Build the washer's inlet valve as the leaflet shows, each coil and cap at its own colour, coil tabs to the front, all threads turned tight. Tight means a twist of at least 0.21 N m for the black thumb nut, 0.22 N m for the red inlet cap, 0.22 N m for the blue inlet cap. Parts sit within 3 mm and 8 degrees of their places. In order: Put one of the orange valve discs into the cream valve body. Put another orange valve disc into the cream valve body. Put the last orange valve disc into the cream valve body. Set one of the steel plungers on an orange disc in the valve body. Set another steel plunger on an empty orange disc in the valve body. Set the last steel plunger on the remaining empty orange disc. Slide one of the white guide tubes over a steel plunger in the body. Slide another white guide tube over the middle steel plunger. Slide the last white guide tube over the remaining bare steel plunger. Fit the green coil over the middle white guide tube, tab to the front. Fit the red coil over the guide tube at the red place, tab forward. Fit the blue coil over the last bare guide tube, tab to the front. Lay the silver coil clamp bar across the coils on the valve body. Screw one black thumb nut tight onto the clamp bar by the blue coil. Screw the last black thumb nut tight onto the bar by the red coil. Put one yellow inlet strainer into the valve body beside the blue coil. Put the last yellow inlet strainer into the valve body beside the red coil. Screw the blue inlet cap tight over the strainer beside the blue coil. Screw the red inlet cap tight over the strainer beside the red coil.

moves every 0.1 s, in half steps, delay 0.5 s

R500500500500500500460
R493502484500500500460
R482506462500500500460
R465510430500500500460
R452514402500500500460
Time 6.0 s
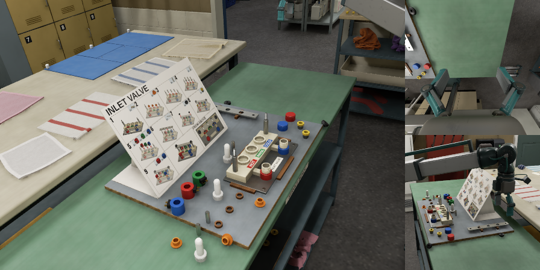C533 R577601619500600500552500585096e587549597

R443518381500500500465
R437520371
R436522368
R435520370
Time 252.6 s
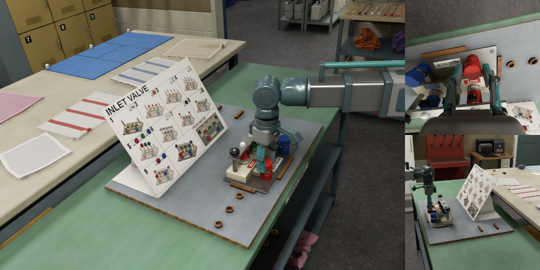C533 R532658451500600500442500419042e556600445

R500500500500654500500
R500500500500658500500
R500500500500658500500
R500500500500660500500
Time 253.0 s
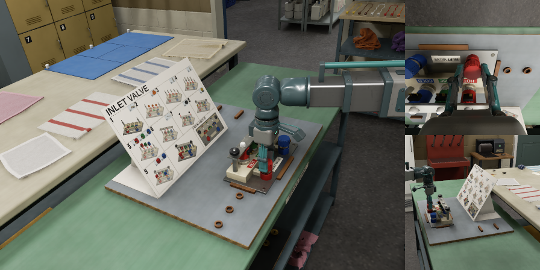C533 R532658451500600500446500416035e556600445

R500500500500660500500
R500502500500660500500
R500502500500658500500
R500502500500658500500
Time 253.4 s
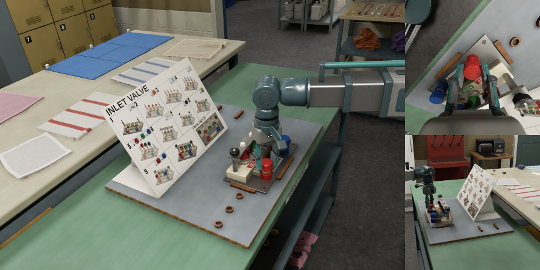C533 R532658451500600500402500482034e556600445

R500502500500658500500
R500502500500660500500
R500502500500660500500
R500502500500660500500
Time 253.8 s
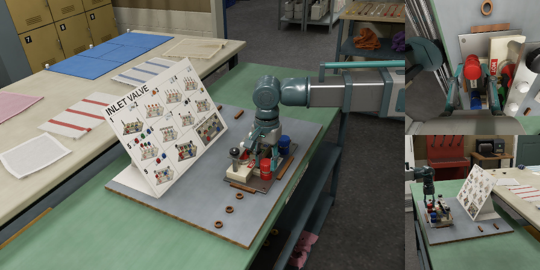C533 R532658451500600500424500565034e556600445

R500502500500658500500
R500504500500658500500
R500504500500658500500
R500504500500660500500
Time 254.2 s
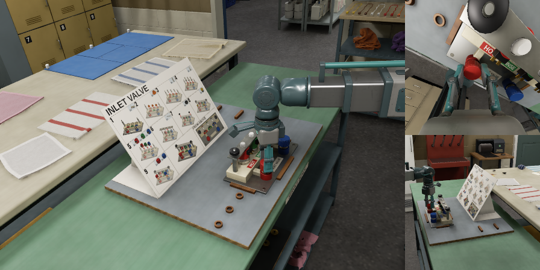C533 R532658451500600500503500600034e556600445

R500504500500660500500
R500504500500660500500
R500504500500658500500
R500504500500658500500
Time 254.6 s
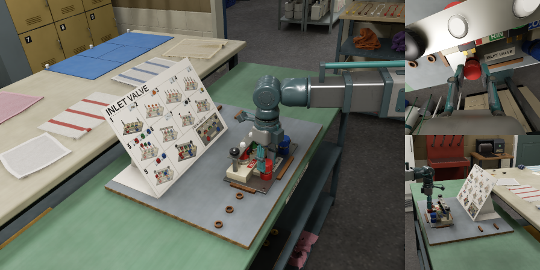C533 R532658451500600500579500561034e556600445

R500506500500658500500
R500506500500658500500
R500504500500652500500
R500504500500610500500
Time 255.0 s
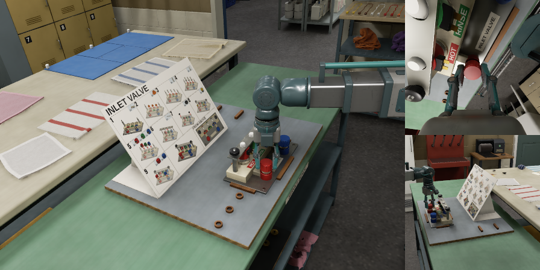C533 R532658451500600500597500476034e556601445

R500504500500562500500
hold
hold
hold
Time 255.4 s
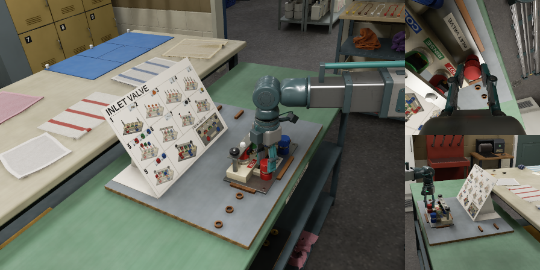C533 R532658451500600500543500410034e556601445

hold
R500504500500500500510
R500502500500492500508
R500502500500456500500
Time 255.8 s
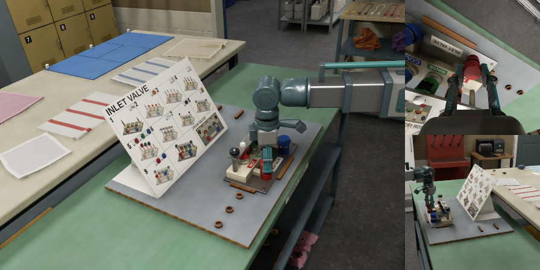C533 R532658451500600500496500400034e556601445

R500500500500412500500
R500498500500380500500
R500498500500364500500
R500500500500360500500
R500500500500358500500
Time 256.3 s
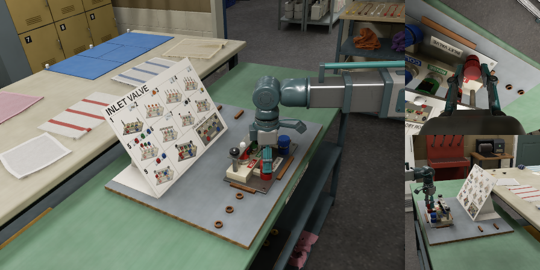C533 R532659451500600500497500400039e556601445

R500500500500360500500
R500500500500360500500
R500500500500360500500
R500500500500358500500
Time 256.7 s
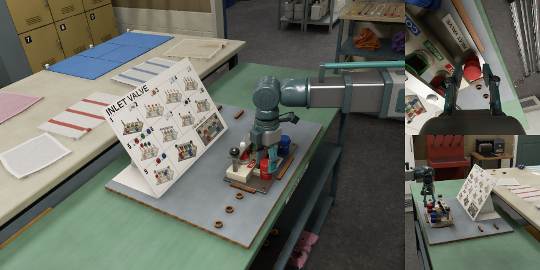C533 R532658451500600500558500418043e556601445

R500500500500358500500
R500500500500364500500
R500500500500388500500
R500500500500420500481
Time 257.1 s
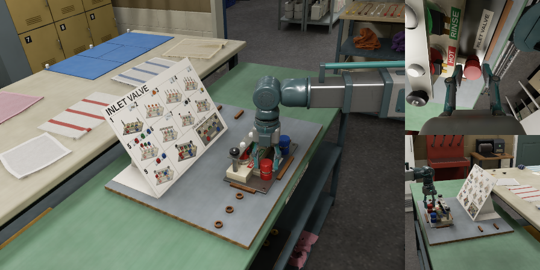C533 R532658451500600500599500483043e556601445

R500500500500468500500
R500500500500512500500
R500500500500562500500
R500500500500602500500
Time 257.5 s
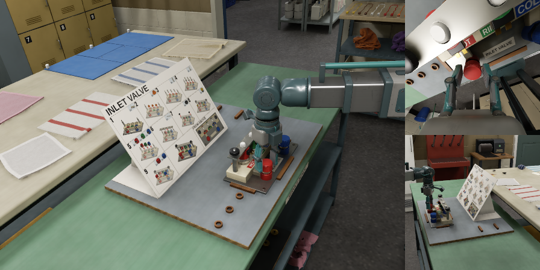C533 R532658451500600500582500558043e556601445

R500500500500626500500
R500500500500638500500
R500500500498640499500
R500502500498642499500
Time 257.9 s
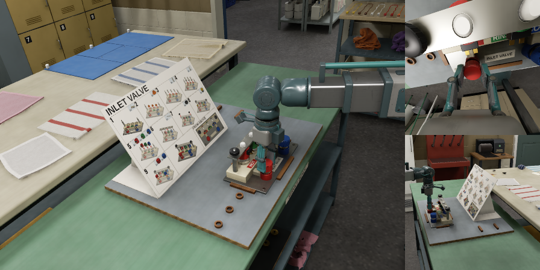C533 R532658451500600500571500571035e556601445

R500502500500642500500
R500502500500642500500
R500504500500642500500
R500504500500644500500
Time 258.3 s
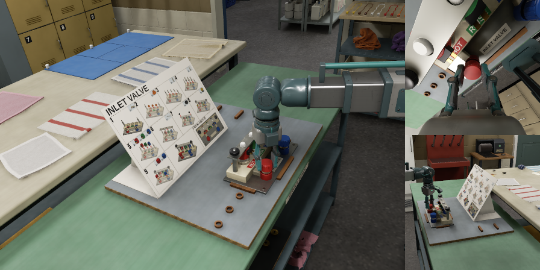C533 R532658451500600500599500510034e556601445

R500504500500644500500
R500504500500636500500
R500502500500600500500
R500502500500558500500
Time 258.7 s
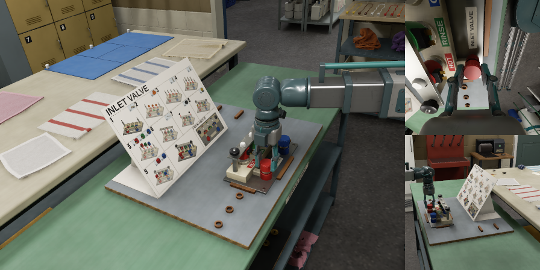C533 R532658451500600500578500438036e556601445

hold
hold
hold
hold
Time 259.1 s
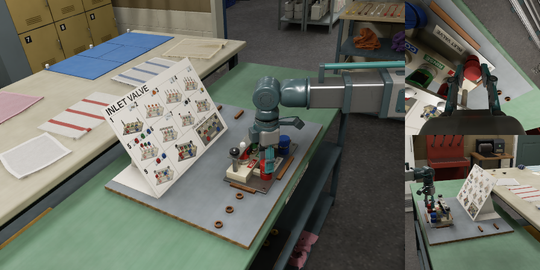C533 R532659451500600500513500401035e556601445

R500502500500502500510
R500502500500502500508
hold
hold
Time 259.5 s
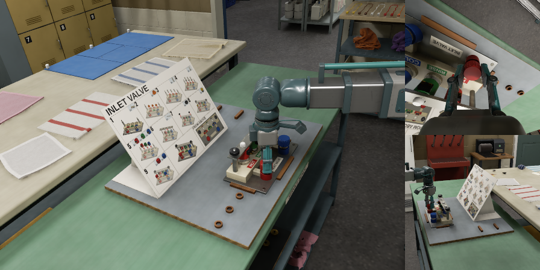C533 R532659451500600500497500400035e556601445

hold
hold
hold
hold
R500474500
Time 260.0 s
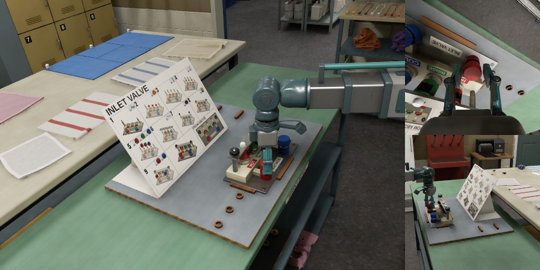C533 R532659451500600500496500400045e556601445

R500444500
R505406498
R515382497500500500540
R534372492500500500540
R555372487500500500540
R571378484500500500540
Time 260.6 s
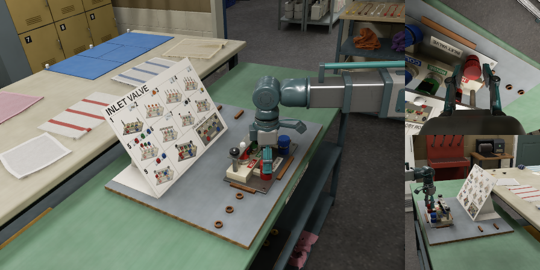C533 R532657451500600500496500400043e556601445

R576386483500500500540
R568408485
R551432490
R531460494
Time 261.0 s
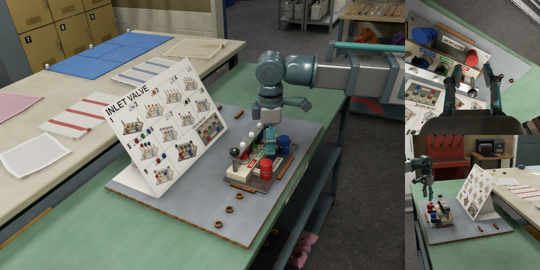C533 R535639450500600500496500400050e558587445

hold
hold
hold
hold
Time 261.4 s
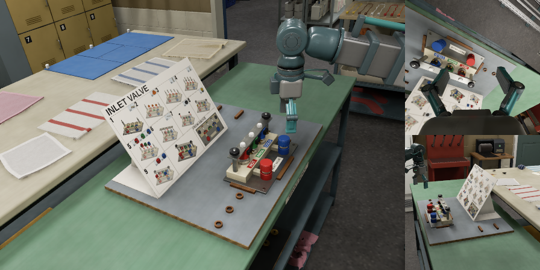C533 R546621448499600500496500400096e569571442

hold
hold
hold
hold
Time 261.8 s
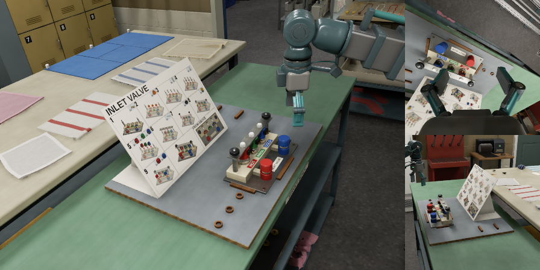C533 R549617447500600500496500400096e572567442

hold
hold
hold
hold
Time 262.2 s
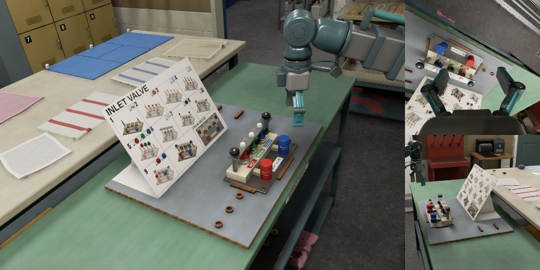C533 R549617447500600500496500400096e572567442

hold
hold
hold
hold
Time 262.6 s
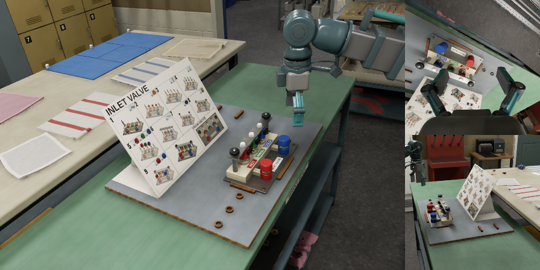C533 R549617447500600500496500400096e572567442

done
